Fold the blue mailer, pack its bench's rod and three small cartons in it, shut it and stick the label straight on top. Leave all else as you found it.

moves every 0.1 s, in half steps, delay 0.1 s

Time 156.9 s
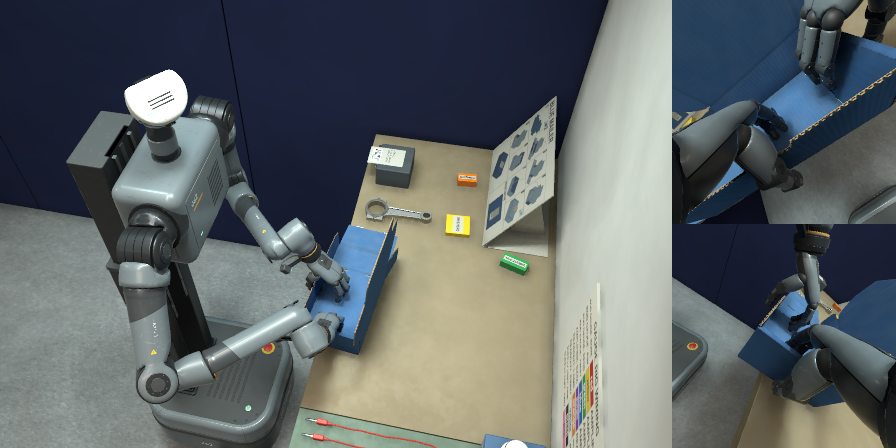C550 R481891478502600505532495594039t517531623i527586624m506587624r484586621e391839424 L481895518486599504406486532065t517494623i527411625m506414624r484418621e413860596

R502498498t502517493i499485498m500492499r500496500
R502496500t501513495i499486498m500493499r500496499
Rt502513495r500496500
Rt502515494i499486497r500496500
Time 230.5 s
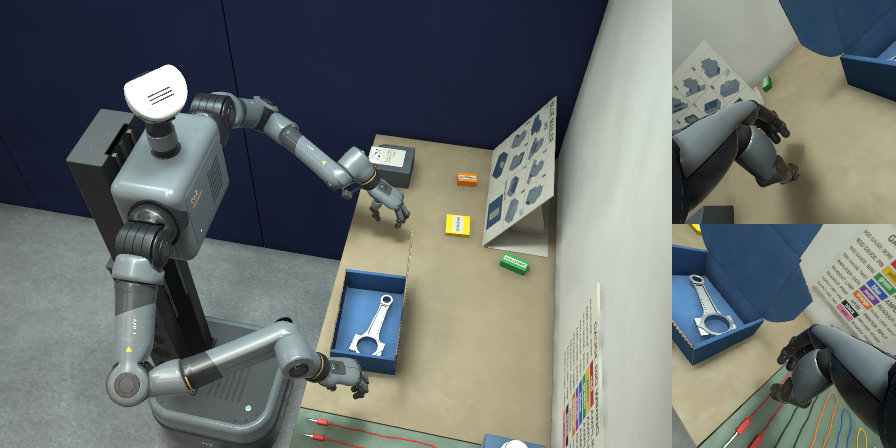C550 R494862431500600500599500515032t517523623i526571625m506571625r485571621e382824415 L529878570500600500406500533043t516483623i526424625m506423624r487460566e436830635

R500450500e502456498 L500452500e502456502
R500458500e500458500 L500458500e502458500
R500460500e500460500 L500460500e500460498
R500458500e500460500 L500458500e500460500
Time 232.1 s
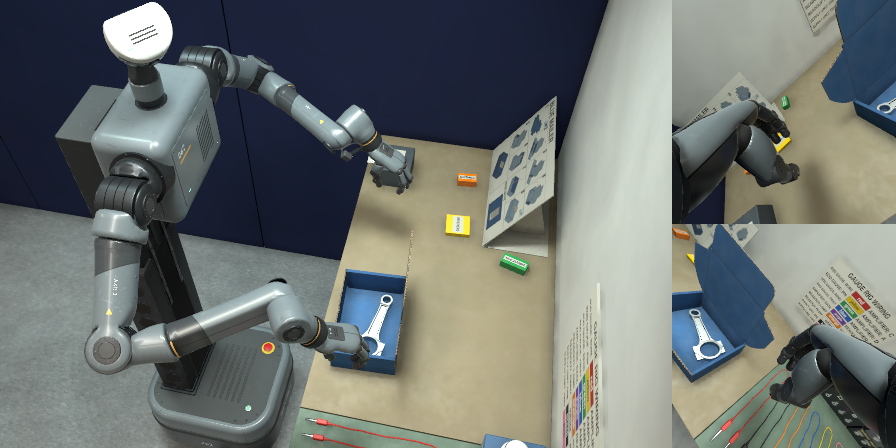C550 R494825431500600500599500515032t517523623i526571625m506571625r485571621e382788415 L529842570500600500406500533043t516483623i526424625m506423624r487460566e436793636

hold
hold
hold
hold
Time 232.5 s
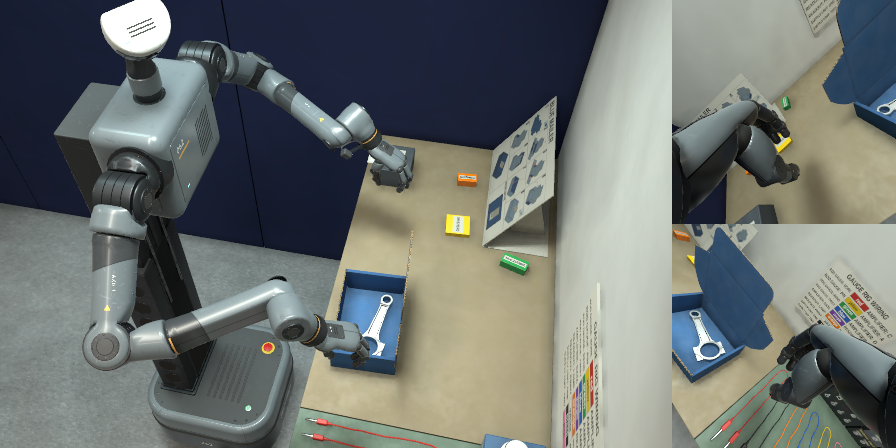C550 R494824431500600500599500515032t517523623i526571625m506571625r485571621e382786416 L529841570500600500406500533043t516483623i526424625m506423624r487460566e436791635

hold
B505500502
B514500505
B526500509
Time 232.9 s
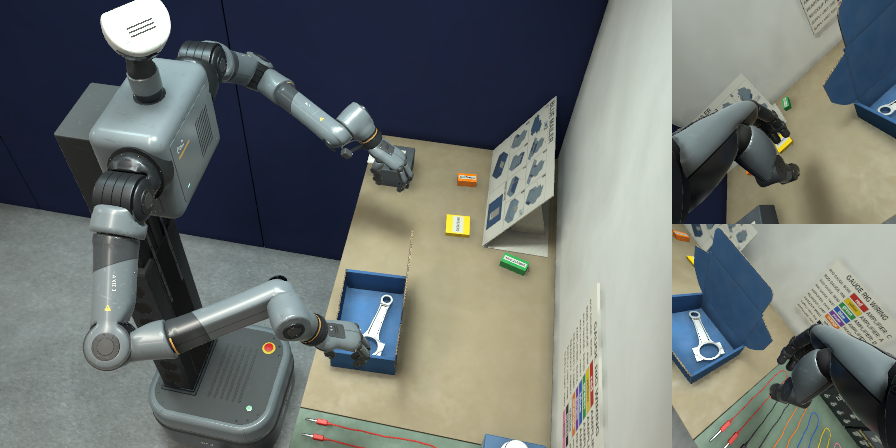C550 R495824431500600500599500516032t517523623i526571625m506571625r485571621e383786416 L529840570501600500406501533043t516483623i526424625m506423624r487460566e437791635

B536500513
B545501517
B553501520
B559501520
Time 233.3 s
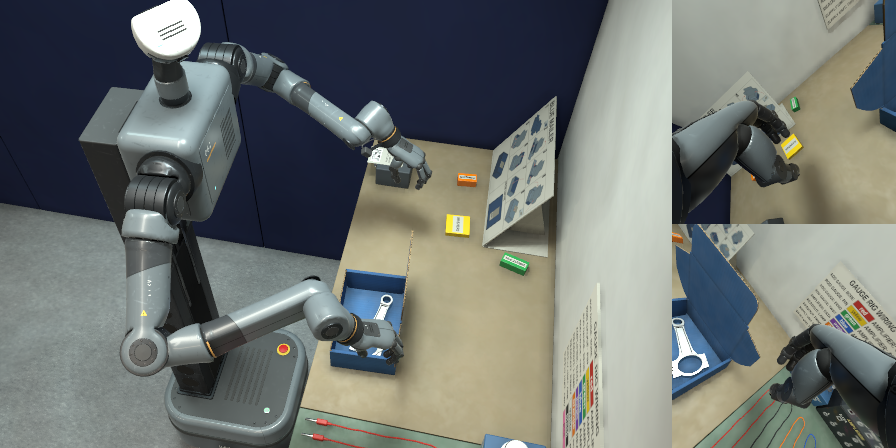C550 R516824432500600500598500520032t517523623i526571625m506571625r485571621e401786412 L544840572501600500404501529043t516483623i526424625m506423624r487460566e447791634

L500500502 B564501520
L500500502 B566501523
B566502524
B564502522
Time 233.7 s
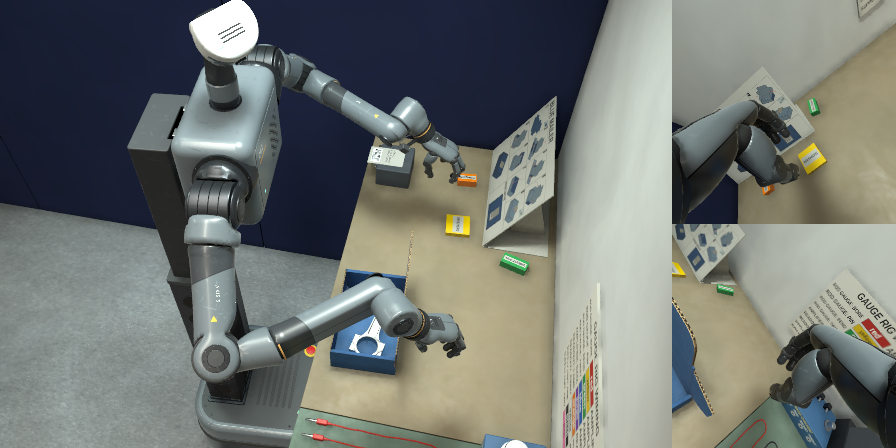C550 R549824435500600500597500526032t517523623i526571625m506571625r485571621e435786408 L569840577501600500403501523043t516483623i526424625m506423624r487460566e467791632

B561501520
B555501516
L496498498 B548501516
B539501514
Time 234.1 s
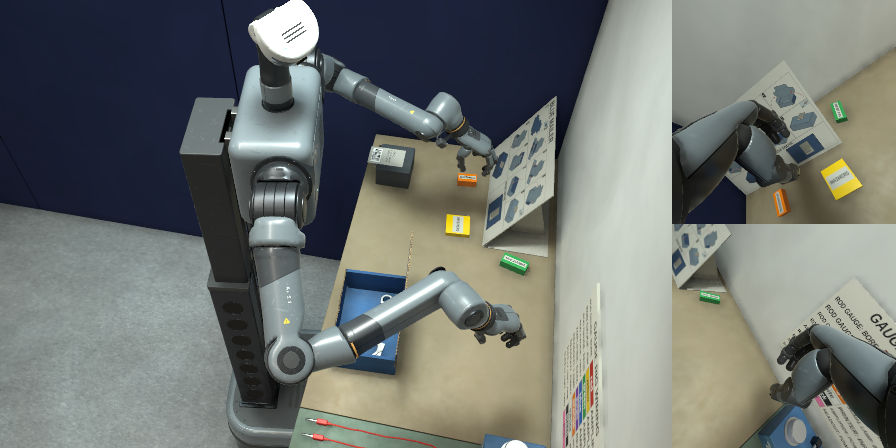C550 R580824440500600500595500532032t517523623i526571625m506571625r485571621e468786406 L591841583500600500401500517043t516483623i526424625m506423624r487460566e486791632

B530500509
B519500505
R492496500
hold
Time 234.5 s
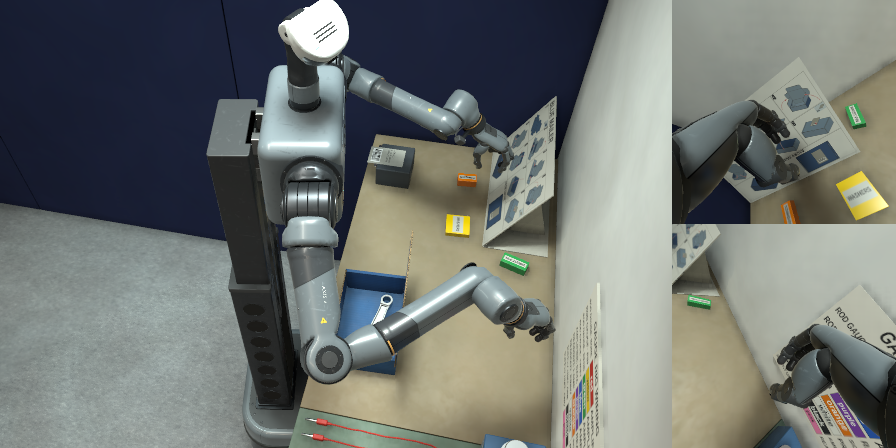C550 R594825443500600500594500534032t517523623i526571625m506571625r485571621e486786406 L601841585500600500401500514043t516483623i526424625m506423624r487460566e497791632

hold
hold
hold
hold
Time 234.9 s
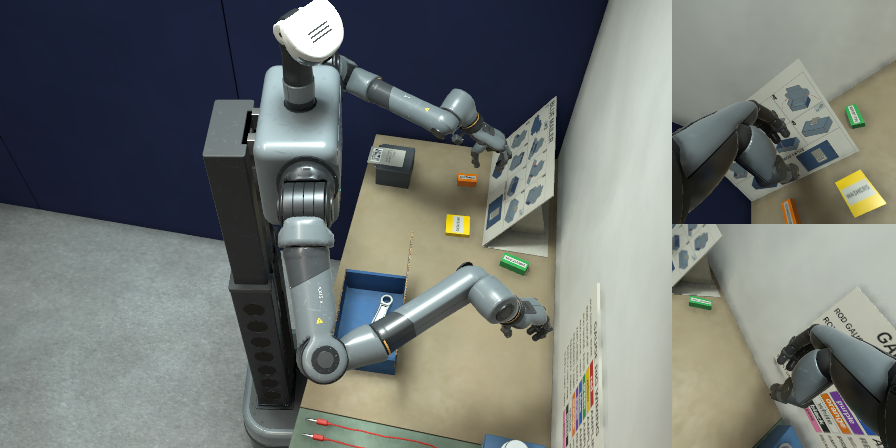C550 R592824443500600500594500534032t517523623i526571625m506571625r485571621e486786406 L599840585501600500401501514043t516483623i526424625m506423624r487460566e496791632

hold
hold
hold
hold
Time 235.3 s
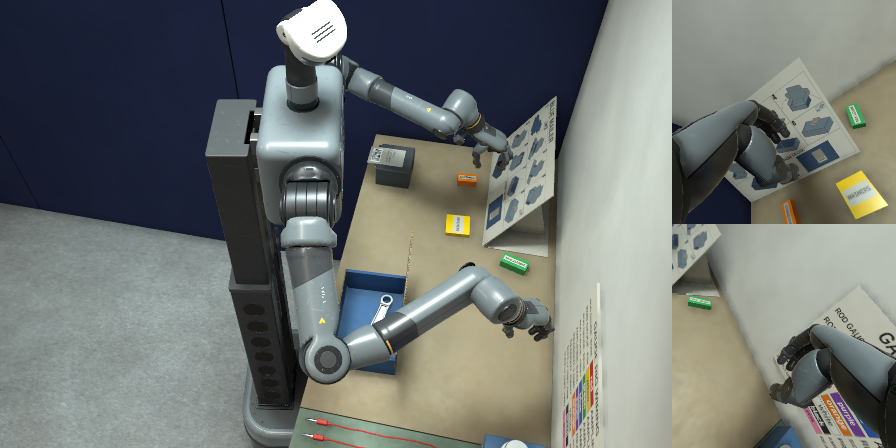C550 R593824443500600500594500534032t517523623i526571625m506571625r485571621e486786406 L600841585500600500401500514043t516483623i526424625m506423624r487460566e496791632

L498530530t500503500i500497500m500497500
L496562560t500509500i501491500m500492500
L492576576t500514500i501486500m500486500
L492574576t500517500i502484500m500484500
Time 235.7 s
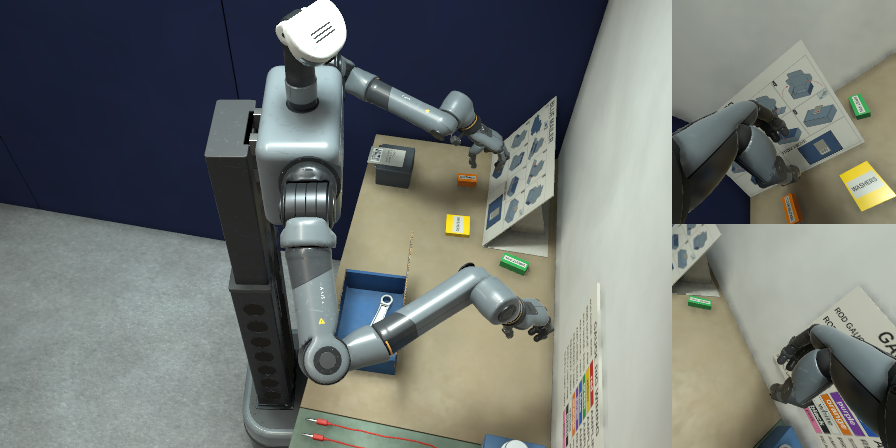C550 R593824443500600500594500534032t517523623i526571625m506571625r485571621e486786406 L599849593500600500401500514053t516488623i527418625m506418624r487460566e494791633

L492574574i501488500m500488500
L492574572
L494572572
L494572572
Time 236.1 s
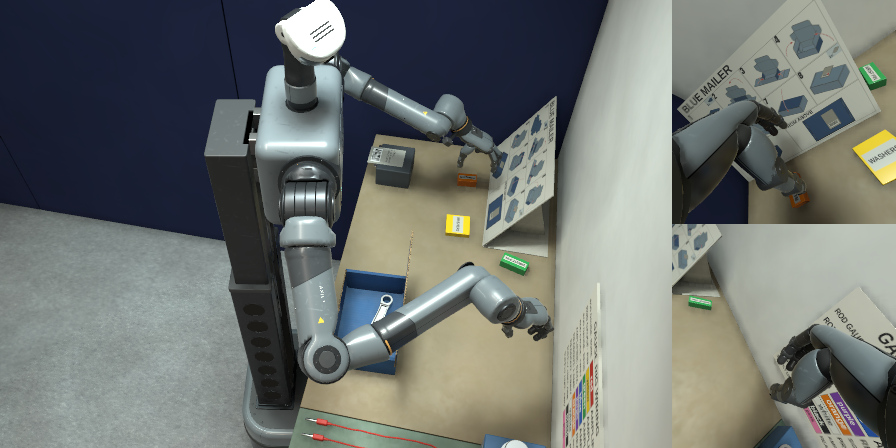C550 R593824443500600500594500534032t517523623i526571625m506571625r485571621e486786406 L597865609500600500401500514082t516502623i528404625m506404624r487460566e490791634

L494572574
L494568568
L494542542
L498514514
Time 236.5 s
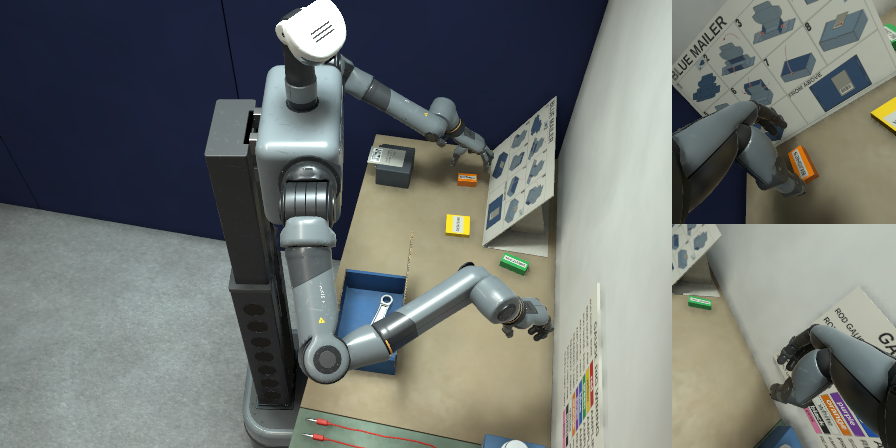C550 R593824443500600500594500534032t517523623i526571625m506571625r485571621e486786406 L596880624500600500401500514082t516503623i528404625m506404624r487460566e493790633

hold
hold
hold
hold
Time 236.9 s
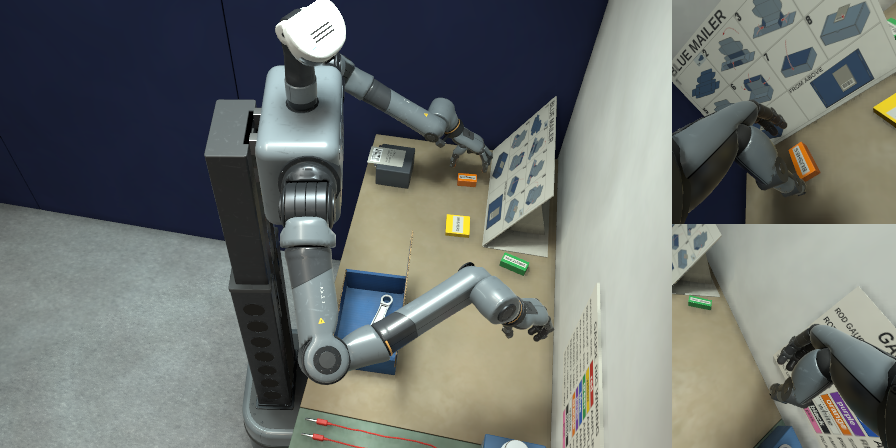C550 R593824443500600500594500534032t517523623i526571625m506571625r485571621e486786406 L596880625500600500401500514082t516503623i528404625m506404624r487460566e493790633

L502530502
L502558502500502500500
L502564500
L502554500
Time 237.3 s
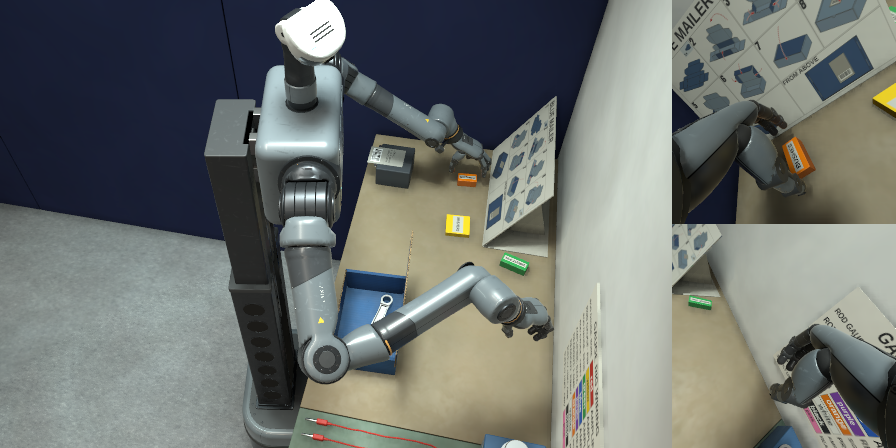C550 R593824443500600500594500534032t517523623i526571625m506571625r485571621e486786406 L596888625500600500401500515082t516503623i528404625m506404624r487460566e496793631

L500542500
L500528500
L500514500
hold
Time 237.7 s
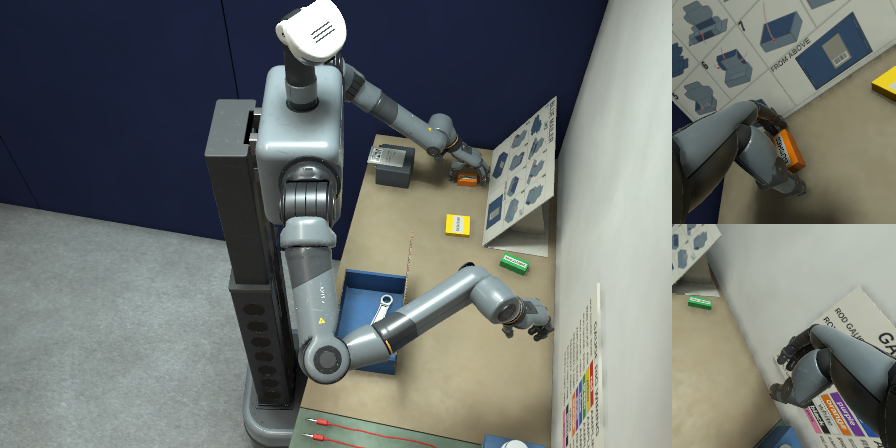C550 R593824443500600500594500534032t517523623i526571625m506571625r485571621e486786406 L596896625500600500401500515082t516503623i528404625m506404624r487460566e500796627

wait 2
Lt501494500i500505500m500506500
Lt501488500i499511500m500512500
Lt500487500i499511500m500512500
Lt500488500i499511500m500512500
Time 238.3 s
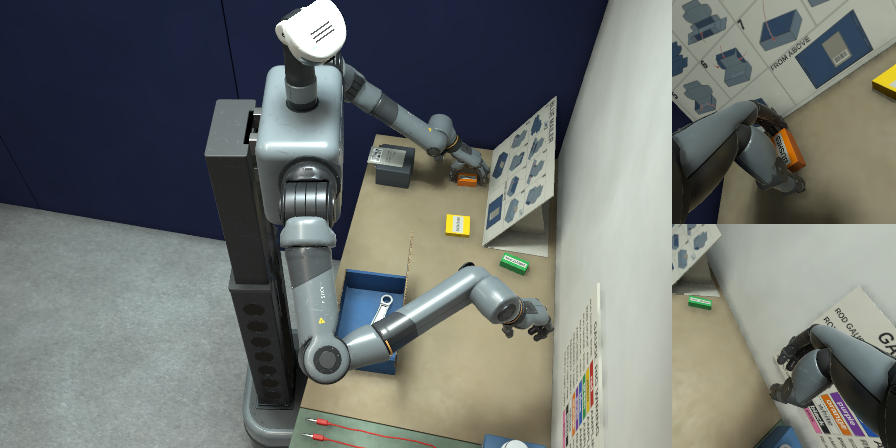C550 R593824443500600500594500534032t517523623i526571625m506571625r485571621e486786406 L596896625500600500401500515072t517498624i528409625m506409624r487460566e501796626

Lt500499500i500500499m500501500
Lt500495500i500501500m500502500r500500499
Lt501489499i500503500m500504499r500500497
Lt501484499i499507500m500508499
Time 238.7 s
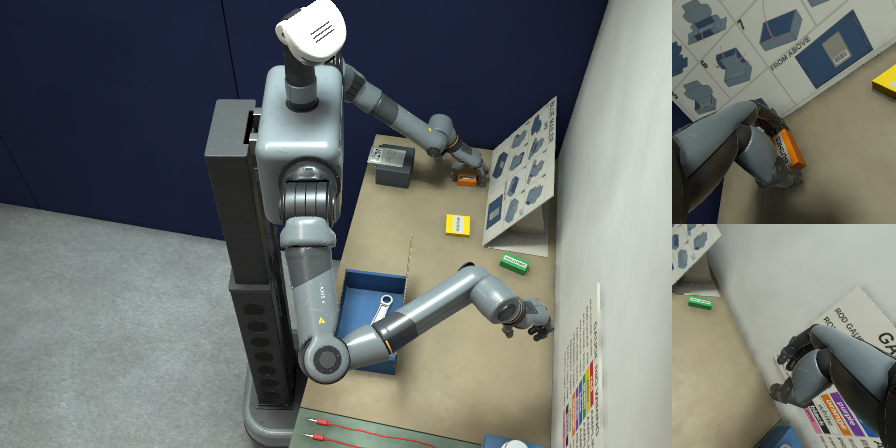C550 R593824443500600500594500534032t517523623i526571625m506571625r485571621e486786406 L596896625500600500401500515057t517489623i527415625m506416625r487460565e500796626

Lr500500497e504494504
L500500498t501484499i499509500m500510499r500500497e512484512
Le516480516
Lr500500497e516480514
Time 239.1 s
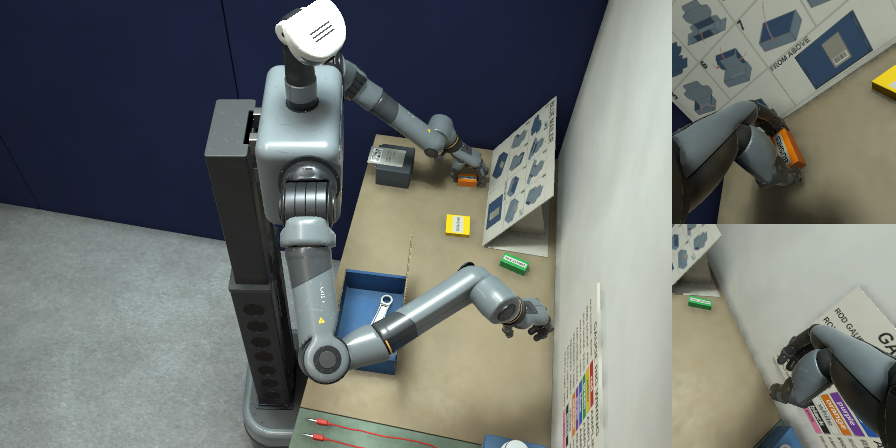C550 R593824443500600500594500534032t517523623i526571625m506571625r485571621e486786406 L596896625500600500401500515055t517488624i527416625m506417625r487460562e502795628

Lr500500497e516482512
L498496500
L498484500
L496464498r500499498
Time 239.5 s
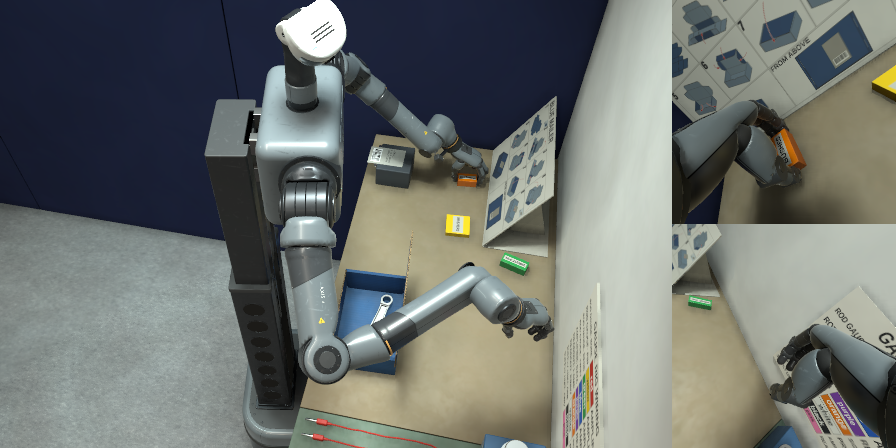C550 R593824443500600500594500534032t517523623i526571625m506571625r485571621e486786406 L596896625500600500401500515055t517489624i527417625m506417625r487460559e504791630

L492430492e474458540
L478416476500502502500e460454544
L452436450r500498499e440474530
L430466428498504500500
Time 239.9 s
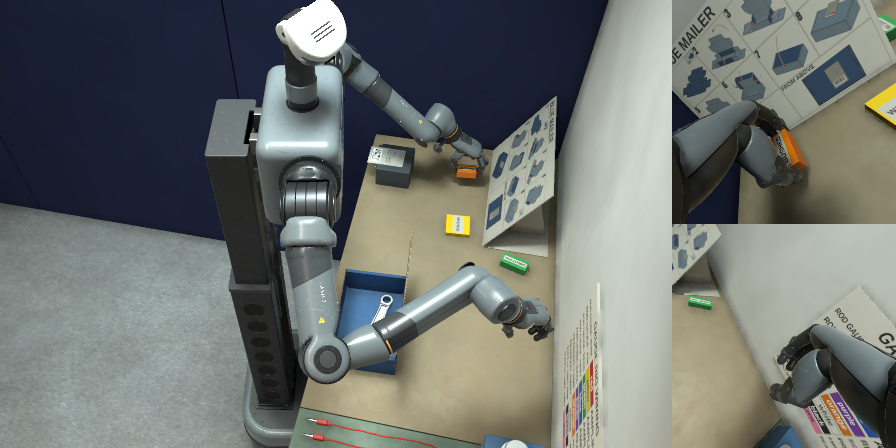C550 R593824443500600500594500534032t517523623i526571625m506571625r485571621e486786406 L593882621500600500401500516055t517489624i527417625m506417625r487459557e498784637

L422480418500504500500
L422484416500504500500
L422486418500504500500
L424488418498504500500
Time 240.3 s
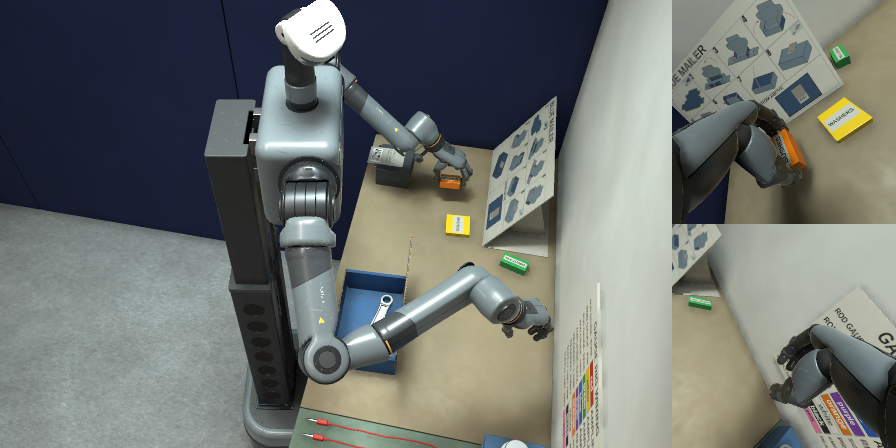C550 R593824443500600500594500534032t517523623i526571625m506571625r485571621e486786406 L577877604500600500402500518055t517489624i527417625m506417625r486457556e482786638

L424488418498504500500
L422486418500506500500
L420488420
L422490420500506502500
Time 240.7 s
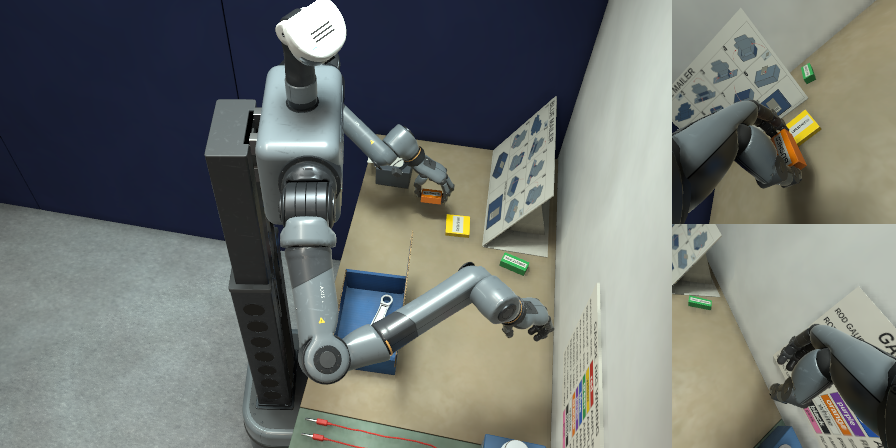C550 R593824443500600500594500534032t517523623i526571625m506571625r485571621e486786406 L560874586501600500402501521055t517489624i527417625m506417625r486457556e467789633

L422490420500506502500e448506472
L422492420500506500500e446506470
L420494420498506500500
L420494420498508500500
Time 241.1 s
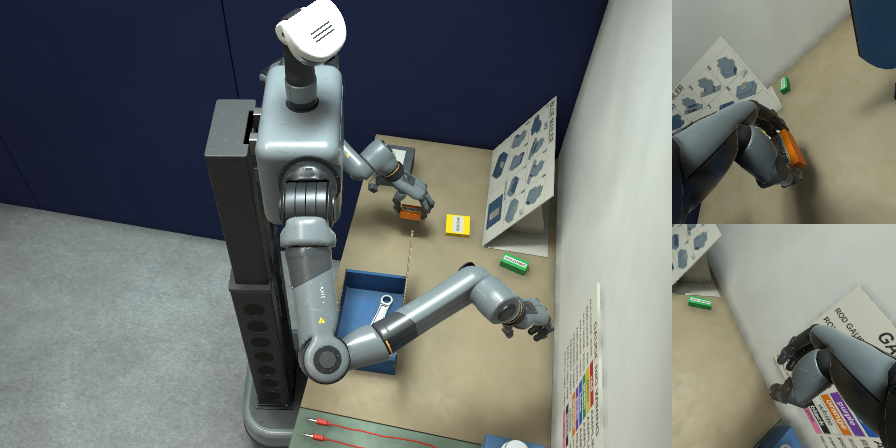C550 R593824443500600500594500534032t517523623i526571625m506571625r485571621e486786406 L543872569500600501403500525055t517489624i527417625m506417625r486457556e455791626

L420492420500508500500
L420494420500506500500
L420494420500506502500e450496456
L422494420500508502500e458494458
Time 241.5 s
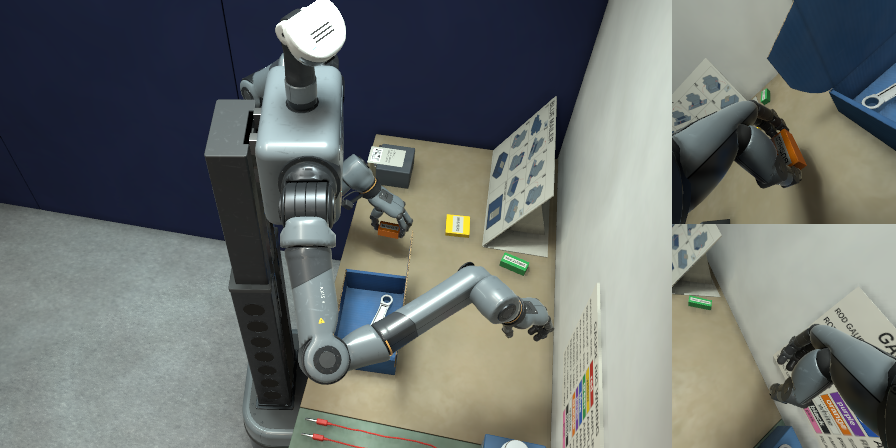C550 R593824443500600500594500534032t517523623i526571625m506571625r485571621e486786406 L526870552501600500405500530055t517489624i527417625m506417625r486457556e442791616

L428494416500508500500e460496454
L437496408498506500500e468504446
L451496400498506500500
L467498394500506502500
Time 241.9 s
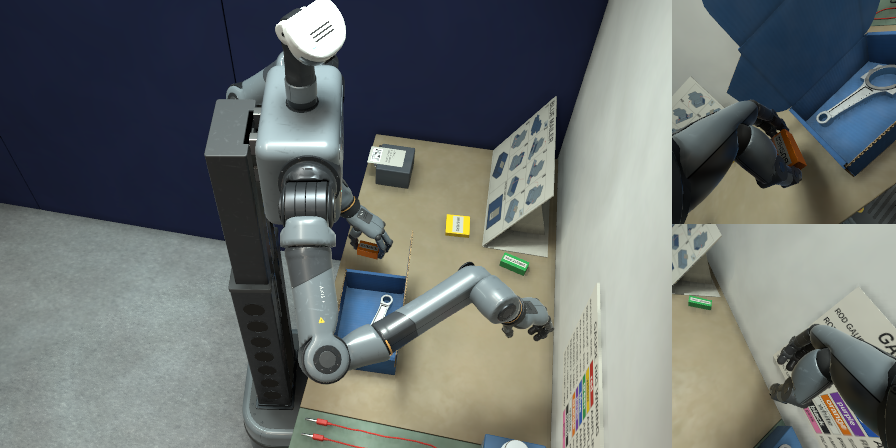C550 R593824443500600500594500534032t517523623i526571625m506571625r485571621e486786406 L511869532500600500406500535055t517489624i527417625m506417625r486457556e434791606

L485498390500504502500e522546444
L497498388498504500500t500483498e558562460
L503500388498504500500e578568464
L507500390498504502500e576560448
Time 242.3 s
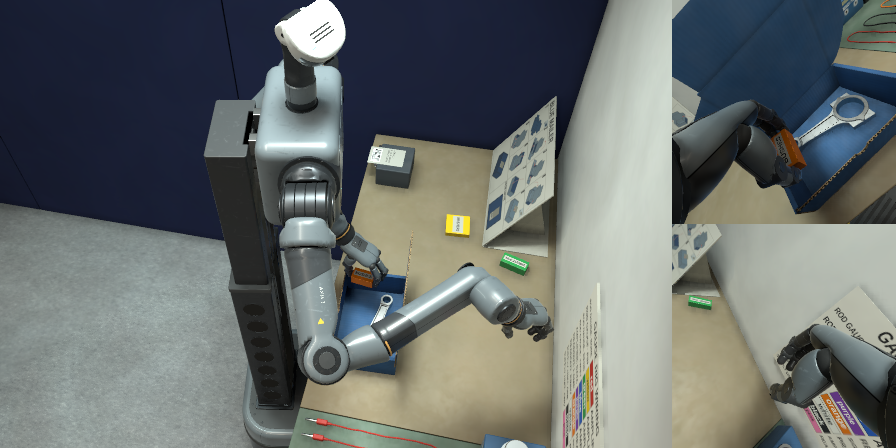C550 R593824443500600500594500534032t517523623i526571625m506571625r485571621e486786406 L508868508501600500408500538055t516489624i527417625m506417625r486457556e438800594

L507500390500506502500e570550434
L503500386e564538424
L503500386498504500500e564530420
L505500400498504500500e550516426
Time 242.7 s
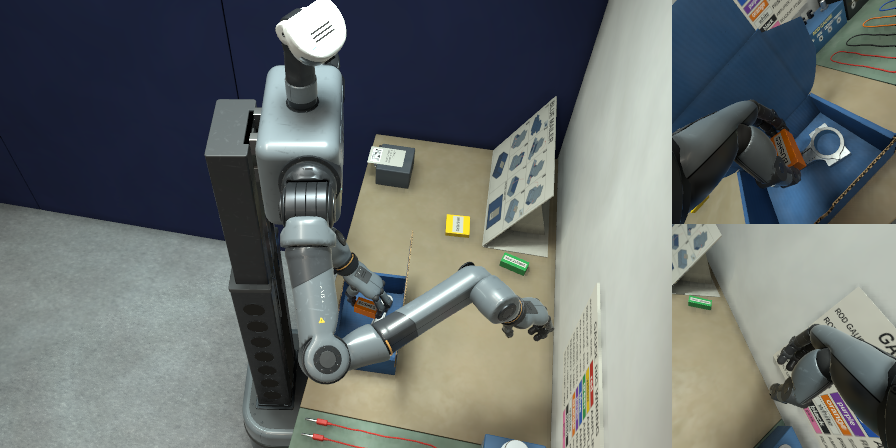C550 R593824443500600500594500534032t517523623i526571625m506571625r485571621e486786406 L509869481500600501409500541055t516489624i527417625m506417625r486457556e457813575

L504498446e524506456
L500498486
hold
hold
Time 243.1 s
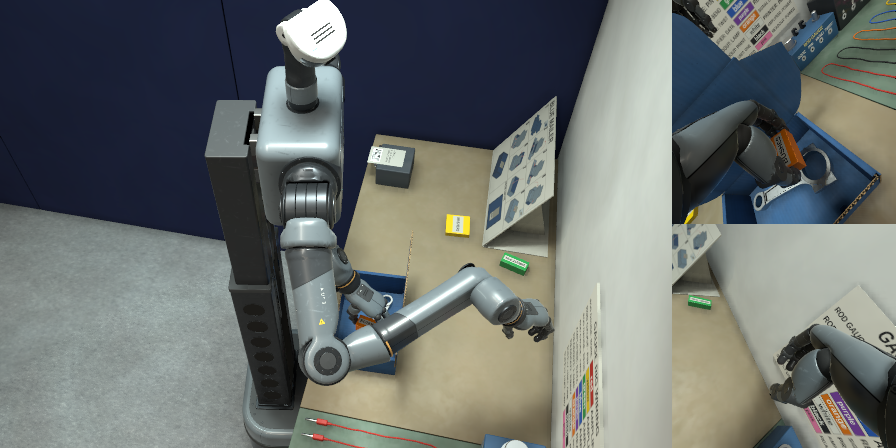C550 R593824443500600500594500534032t517523623i526571625m506571625r485571621e486786406 L510869474500600500409500542055t516489624i527417625m506417625r486457556e460814570

hold
L500508498500516500500
L500516496500530500500t502483498
L500520498500536500500
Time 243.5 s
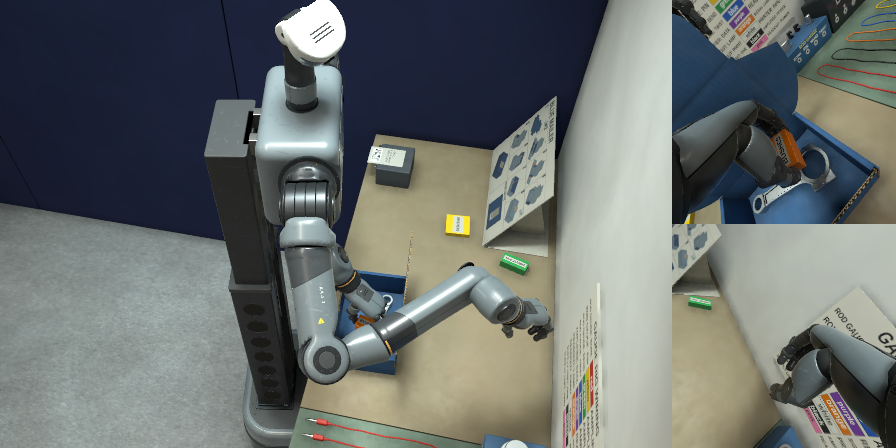C550 R593824443500600500594500534032t517523623i526571625m506571625r485571621e486786406 L510870474500600500413500549055t516489624i527417625m506417625r486457556e461814571

L498528500500532500500
L498548500498520500500
L500568500
L500568500
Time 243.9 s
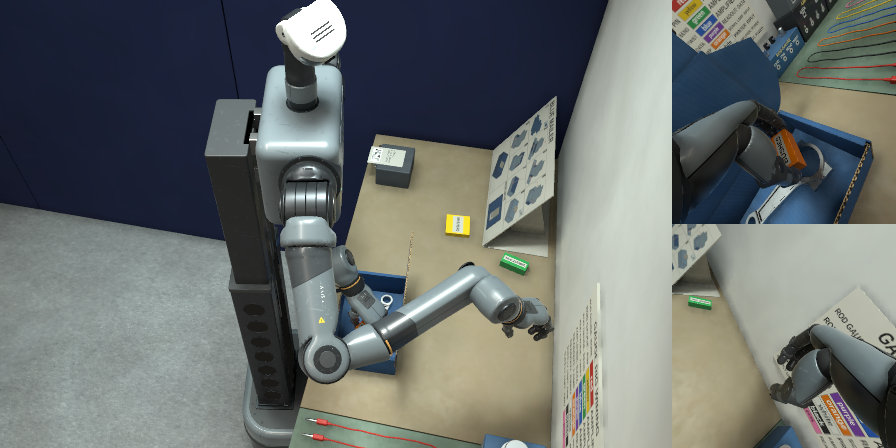C550 R593824443500600500594500534032t517523623i526571625m506571625r485571621e486786406 L509879474500600500424500565055t516488624i527417625m506417625r486457556e466816574

L500554498
L500538500
L500524502
L500510502500500500500
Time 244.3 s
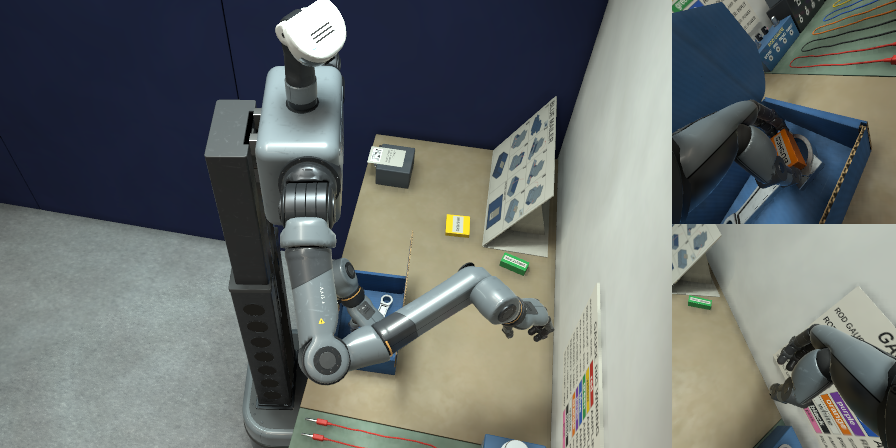C550 R593824443500600500594500534032t517523623i526571625m506571625r485571621e486786406 L510889473500600500424500564055t516488624i527417625m506417625r486457556e469816573

hold
hold
hold
L500506502t501492500i500504500m500505500
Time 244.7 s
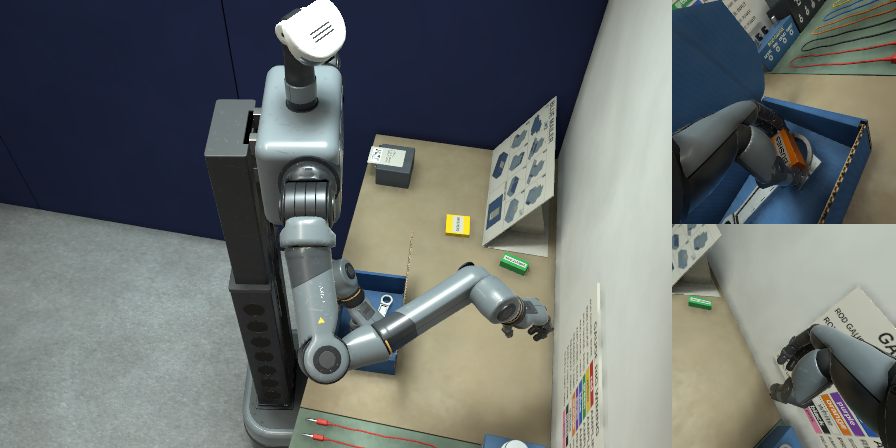C550 R593824443500600500594500534032t517523623i526571625m506571625r485571621e486786406 L510889473501600500424501565055t516489624i527417625m506417625r486457556e469816572

Lt500499500i500499500m500500501
Lt500501500m500499500
Lt500501500i500498500m500498500
Lt500502500i500498500m500498499
Lt500503500i500497500m500497500
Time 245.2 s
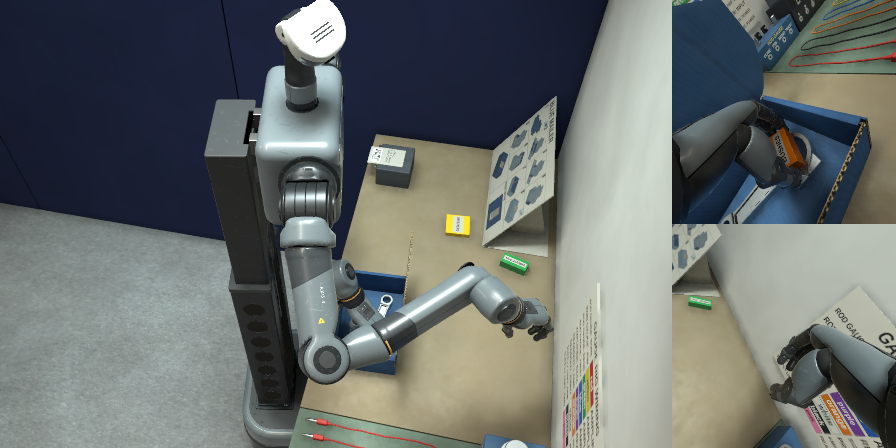C550 R593824443500600500594500534032t517523623i526571625m506571625r485571621e486786406 L510890473500600500424500565058t516490624i527415625m506415625r486457556e469816572

Lt500507500i501494500m500494500r500501504
Li500496500m500495500r500501505
Lt501504500r500501505
Lr500501505
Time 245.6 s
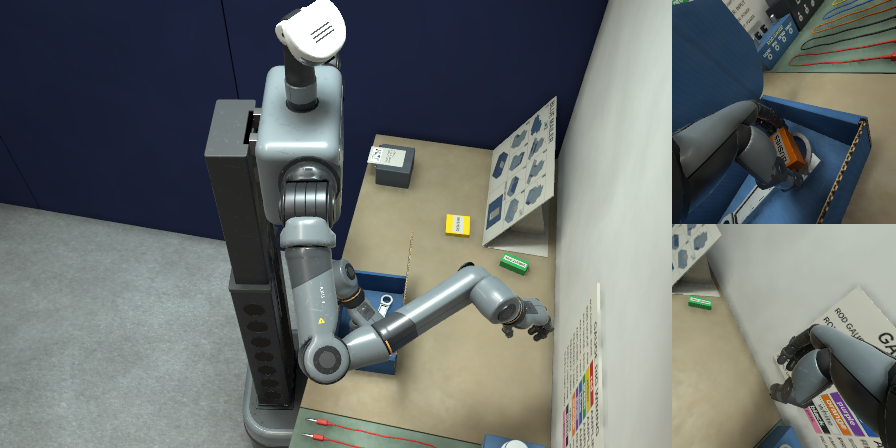C550 R593824443500600500594500534032t517523623i526571625m506571625r485571621e486786406 L510890474500600500424500565069t516496624i527410625m506410625r487458559e469816572

L500490500r500501505
L500474500r500501504
L500454500e496498510
L498434500r500500501
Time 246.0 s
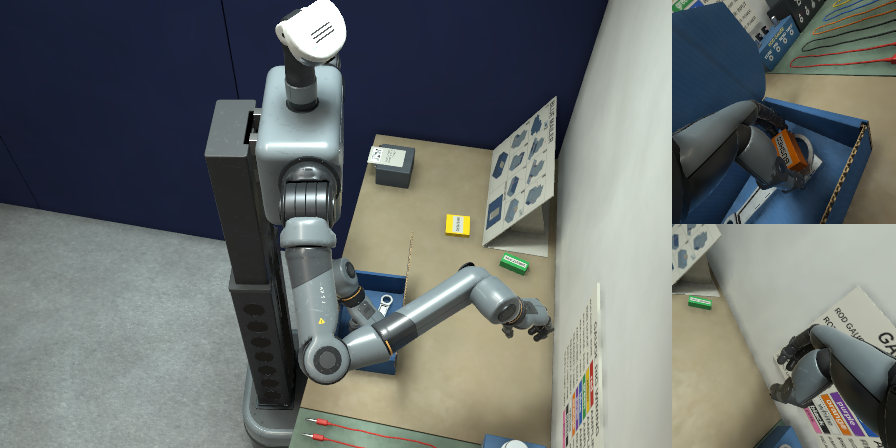C550 R593824443500600500594500534032t517523623i526571625m506571625r485571621e486786406 L510888473500600500424500565071t517497624i528410625m506409625r487459565e468816573

L498442500r500500501
L498472500
L500494500
hold
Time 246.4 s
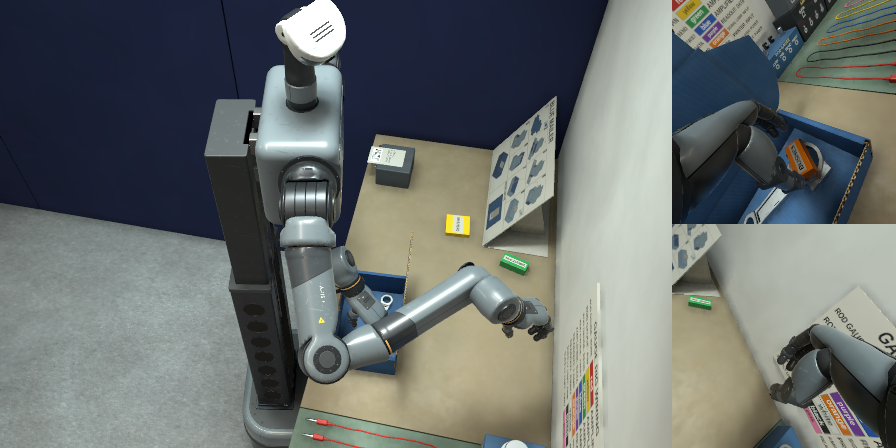C550 R593824443500600500594500534032t517523623i526571625m506571625r485571621e486786406 L509877474500600500424500565071t517497624i528410625m506409625r487460567e467816575

hold
L498474530500498500500t500506500i501493500m500494500
L496450562t500511500i501488500m500489500
L492456590500496500500
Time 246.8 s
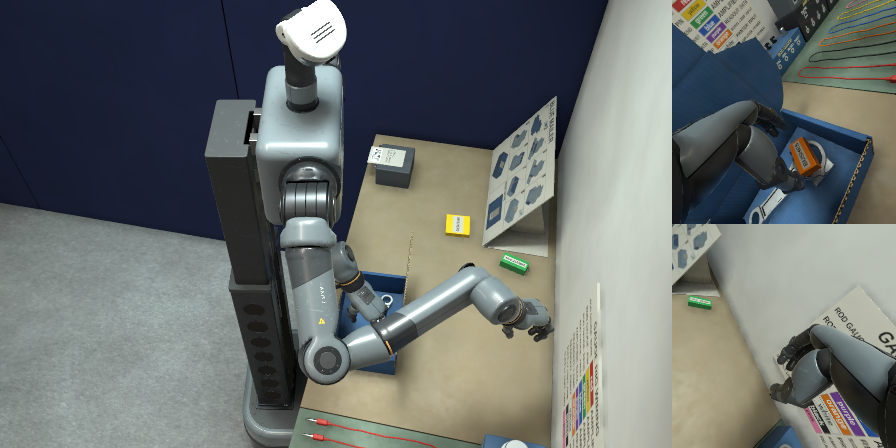C550 R593824443500600500594500534032t517523623i526571625m506571625r485571621e486786406 L509873477500600500423500564077t517500624i528406625m506406625r487460567e465815577

L489476606500494500500t500506499
L489486614502492500500e473472600
L489486614502492500500
L491486612502494500500m500499500
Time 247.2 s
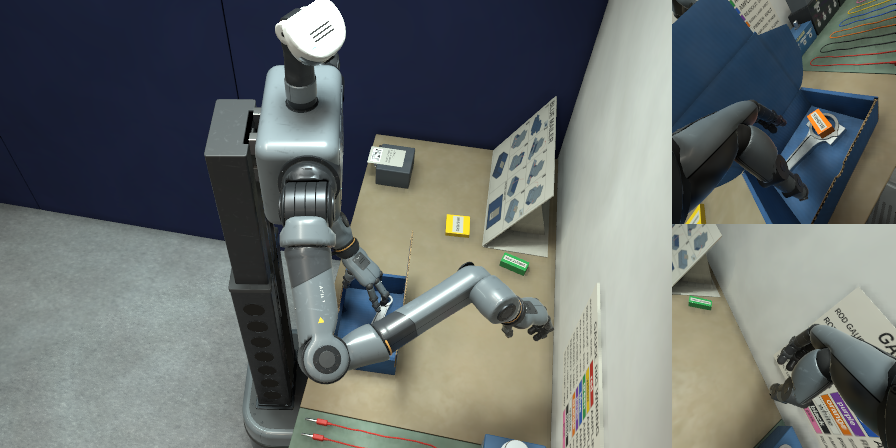C550 R593824443500600500594500534032t517523623i526571625m506571625r485571621e486786406 L507868500500600500420501560093t517508623i529398625m506398625r487460567e459811596

L489486612500494500500
L491488612500492500500
L495488612502492500500e492428588
L511494610502490500500e504430580
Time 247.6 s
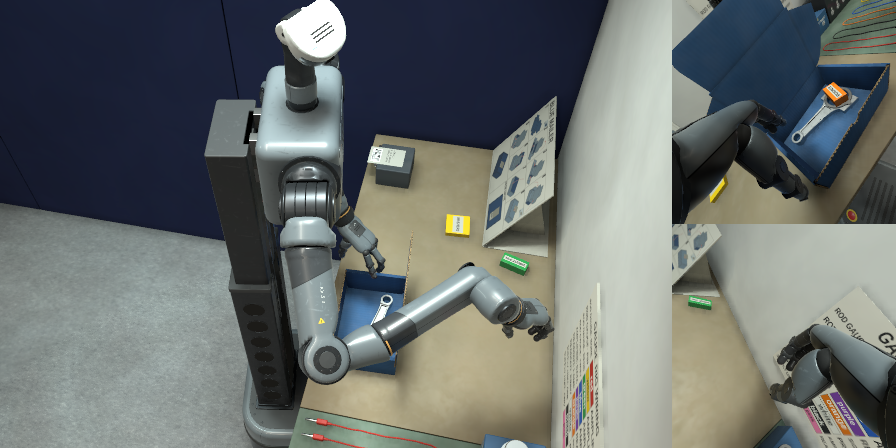C550 R593824443500600500594500534032t517523623i526571625m506571625r485571621e486786406 L505865524500600499417500556094t517508623i529398625m506398625r487460567e454799617

L531500604500488500500
L555510592500488500500
L572516580502486500500
L584522570502484500500
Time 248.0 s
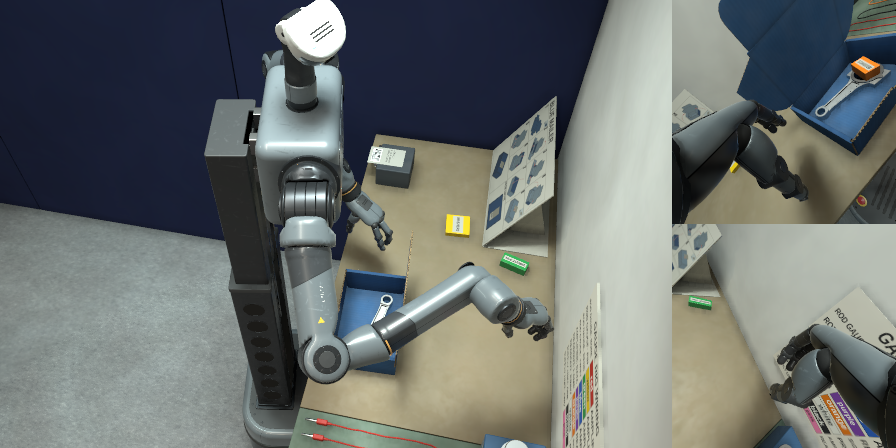C550 R593824443500600500594500534032t517523623i526571625m506571625r485571621e486786406 L514865545500600499413500549094t517508623i529398625m506398625r487460567e456785631

L590524564500484500500e542500516
L594524561500484500500e546506512
L594524559502484500500e544508508
L594522557502484498500e544512502
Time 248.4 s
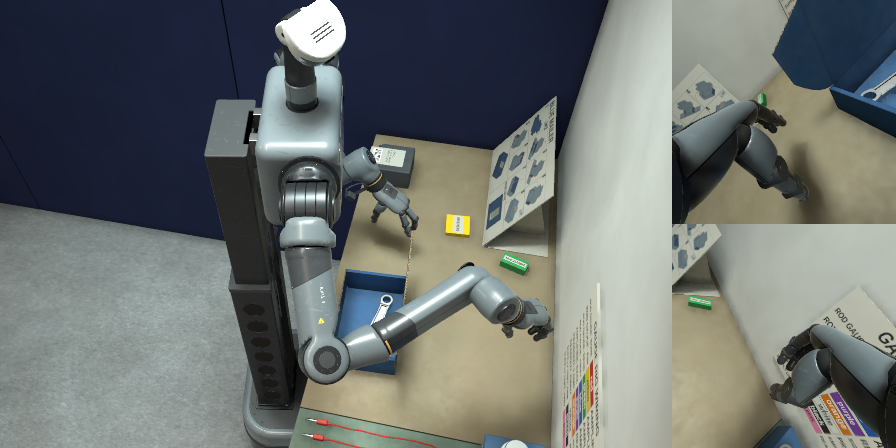C550 R593824443500600500594500534032t517523623i526571625m506571625r485571621e486786406 L533871559499600500408500538094t517508623i529398625m506398625r487460567e464784635

L596522553500484498500e546514500
L600522545500484500500
L604520539500486500500
L606516535500488500500
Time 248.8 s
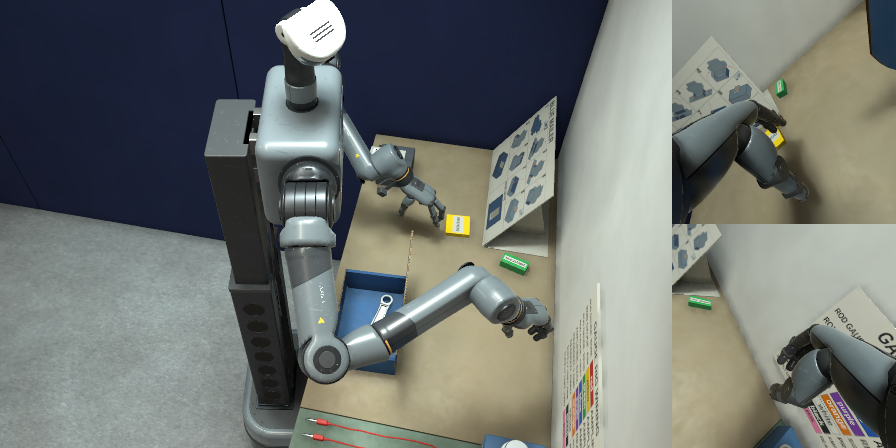C550 R593824443500600500594500534032t517523623i526571625m506571625r485571621e486786406 L554876570500600500404500527094t517508623i529398625m506398625r487460567e475788636

L606516533500488498500
L606516529502488498500
L600514525502488500500e568516480
L562508516500492500500
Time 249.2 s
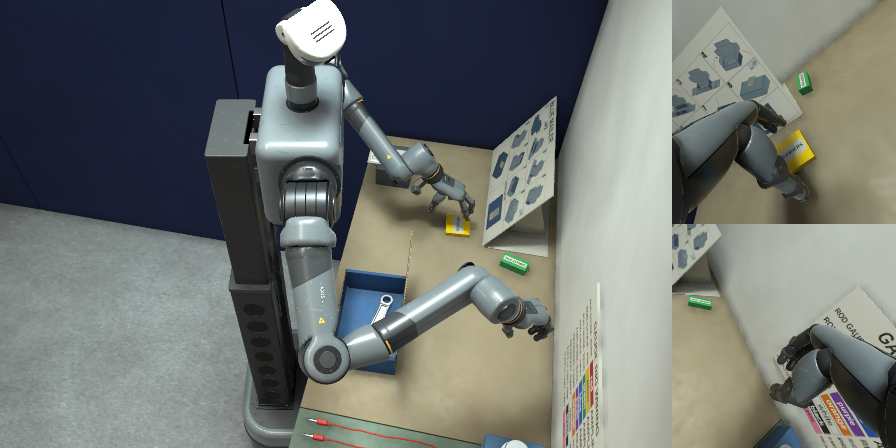C550 R593824443500600500594500534032t517523623i526571625m506571625r485571621e486786406 L577880576500600500402500518094t517508623i529398625m506398625r487460567e488793632

L522502506
hold
hold
hold
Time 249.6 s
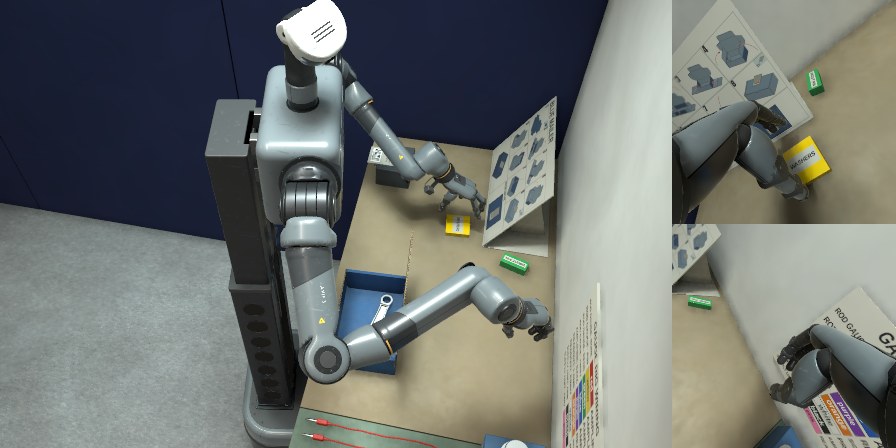C550 R593824443500600500594500534032t517523623i526571625m506571625r485571621e486786406 L583880578500600500401500516094t517508623i529398625m506398625r487460567e494793631

hold
L500530500
L502560500
L500566500500502500500
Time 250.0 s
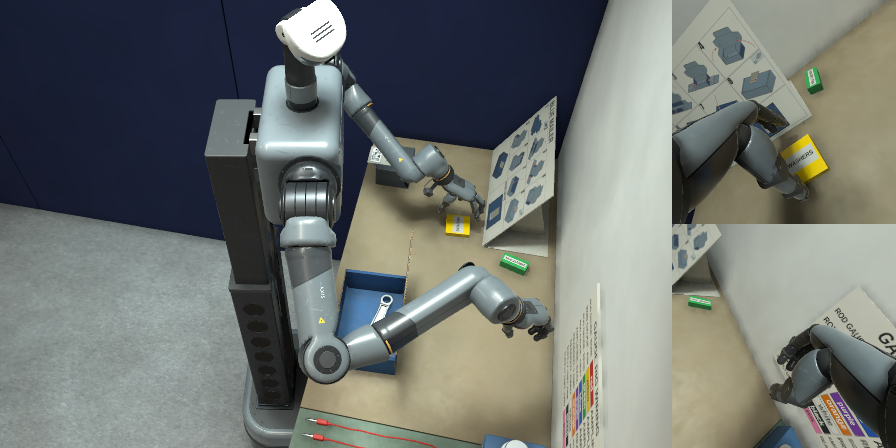C550 R593824443500600500594500534032t517523623i526571625m506571625r485571621e486786406 L583885578500600500401500516094t517508623i529398625m506398625r487460567e494795629

L500554500
L500542500
L500528500
L500514500
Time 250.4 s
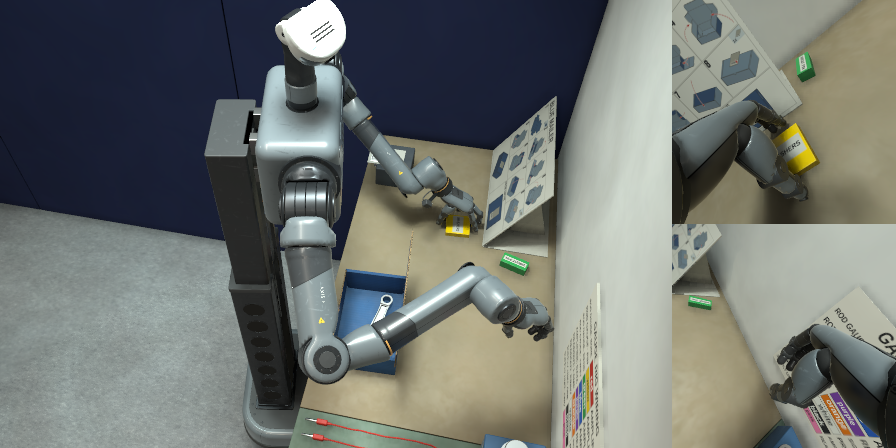C550 R593824443500600500594500534032t517523623i526571625m506571625r485571621e486786406 L583896578500600500401500517094t517508623i529398625m506398625r487460567e494801623

hold
hold
hold
Lt500492501i500505500m500505500
Lt500486501i499510500m500510500
